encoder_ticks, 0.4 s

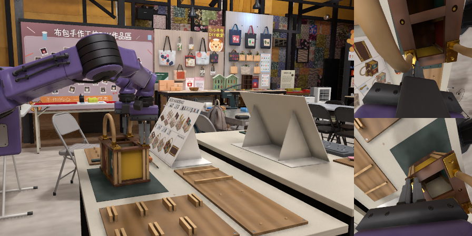R joints 115 35 66 98 -42 -94 18, 509 -133 144, 0 0 -100, -92 40 0, 8. L joints 117 23 64 91 -39 -90 -28, 513 66 144, 0 0 -100, -91 40 0, 8. Torso joints 685. Base. Camera 143 -1082 363, 46 88 -14, 89 -46 0
3359,2449,2794,3160,1567,976,2252,8,3374,2307,2771,3086,1607,1024,1732,8,685,0,0,2048

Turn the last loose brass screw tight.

3348,2455,2810,3161,1563,964,2170,23,3390,2302,2755,3087,1614,1042,1817,15,684,0,0,2048
